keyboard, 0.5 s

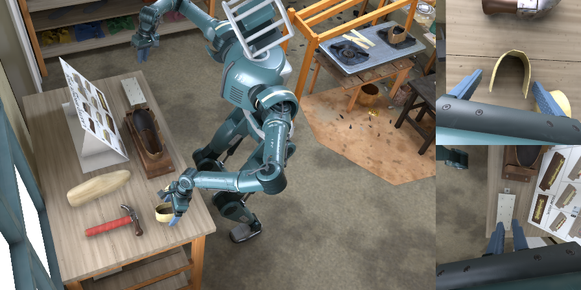R -240 1222 1475, -18 98 -8, -70 -18 -69, 16. L -86 1453 873, -34 94 -9, -24 0 97, 95. Base. Camera 1476, 5 77 64, 100 -7 0

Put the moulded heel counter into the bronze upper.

L> a1 f3 i1 x35
